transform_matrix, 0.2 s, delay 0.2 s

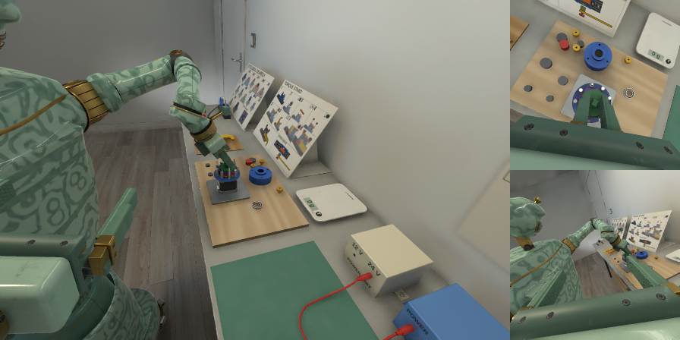R 394 -153 1156, -20 98 -7, 97 19 -13, 110. L 479 284 946, 41 30 -86, 60 -80 0, 18. Camera 599 -321 1322, -5 83 -55, 100 9 5
right matrix: 0.109 0.975 -0.195 0.394 0.098 0.185 0.978 -0.153 0.989 -0.126 -0.075 1.156; gripper: 0.110
left matrix: 0.692 0.598 0.405 0.479 0.517 -0.802 0.300 0.284 0.505 0.002 -0.863 0.946; gripper: 0.018

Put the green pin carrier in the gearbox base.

right matrix: 0.109 0.975 -0.195 0.394 0.098 0.185 0.978 -0.153 0.989 -0.125 -0.075 1.156
left matrix: 0.692 0.598 0.404 0.478 0.517 -0.801 0.301 0.284 0.503 0.001 -0.864 0.946; gripper: 0.033
